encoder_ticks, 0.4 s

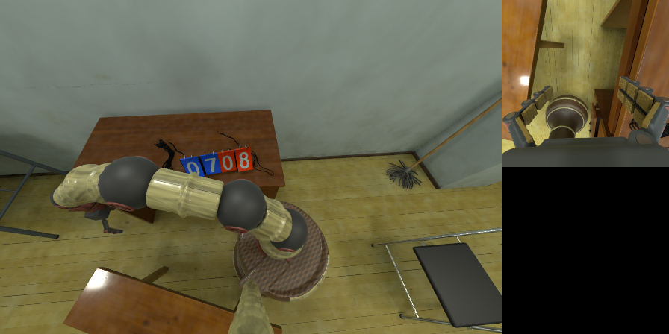R joints -43 37 29 60 -1 54 163, 560 492 133, 2 -1 -100, 87 -49 2, 132. Torso joints 117. Base. Camera 30 156 937, 39 -32 -86, -63 -78 1
1555,2471,2377,2727,2032,2658,3907,132,117,0,0,2048

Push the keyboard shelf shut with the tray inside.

1557,2471,2376,2726,2039,2663,3959,132,117,0,0,2048
